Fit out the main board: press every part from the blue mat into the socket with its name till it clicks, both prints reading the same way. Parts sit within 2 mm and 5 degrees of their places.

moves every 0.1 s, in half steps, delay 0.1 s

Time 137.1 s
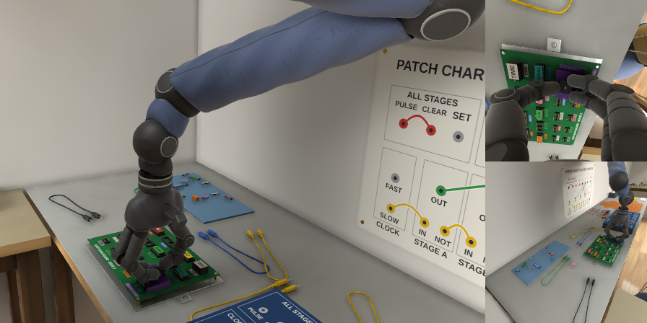C517 R463618445497600507424502435012t500479659i515511661m485516660e559489402

Ri500497498m500497499
hold
hold
R496494498
R496490498500498500500
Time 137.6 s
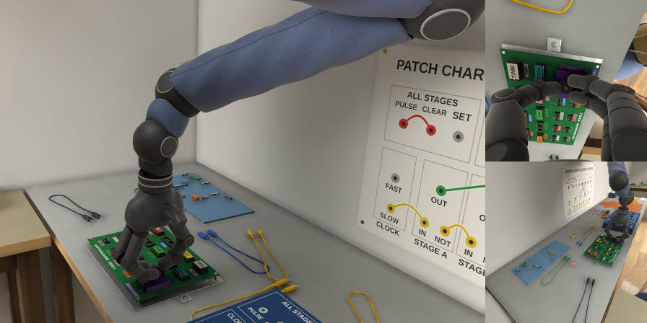C517 R463618445497600507424502435011t500480658i515512660m485517660e559489402

R498486500498498498500
R498484500496500498500t500504498i500496498m500496498
R496482500494500498500t500505498m500495498
R496480500492500496500
R498480500494500496500
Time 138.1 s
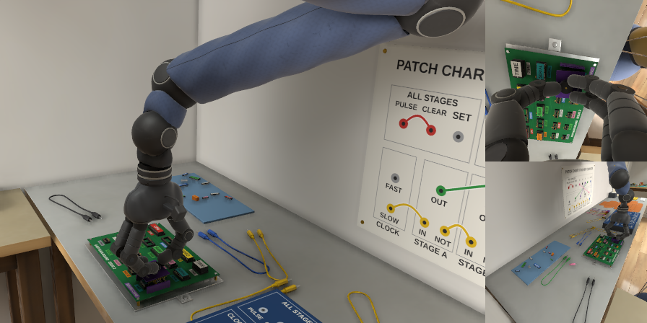C517 R463614445498600504424501435011t500480659i515512660m485517660e558488405

R498484500494500496500t500506497i500494497m500494497e497490520
R498490500t500507497m500493496e500490512
R498494500
hold
hold
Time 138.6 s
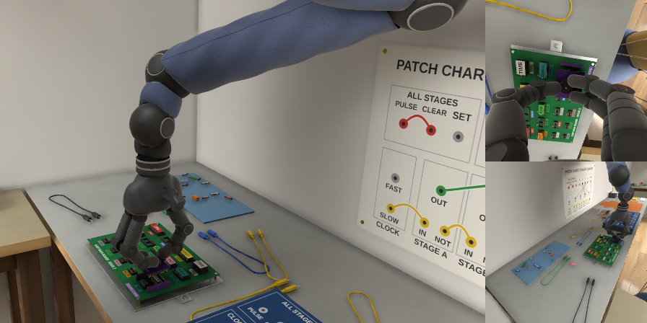C517 R463612445500600501424501435011t500481659i515511661m485517660e557486410

R496488498
R498478502
R501476518
R507480538
R514486571
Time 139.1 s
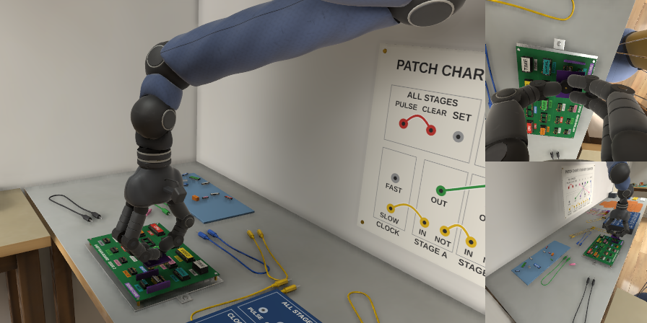C517 R464608448501600501424501435011t500481659i515511661m485517660e557485411

R521488599e495480530
R526492615e493482536
R528496619e489488540
R526500619e487494544
R528504619t500508496i500493496m500491495e482498547
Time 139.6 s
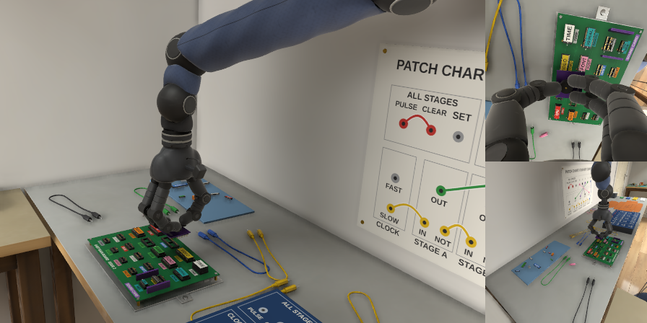C517 R470607476500600500424500435011t500481659i515511661m485517660e554481421

R528510619t500507497i500494497m500492496e480502549
R526512619t500508496m500492495e476504553
R528518619t500509496i500493497m500491495e472508557
R528522617t500510495i500492496m500490494e468508561
R526524615
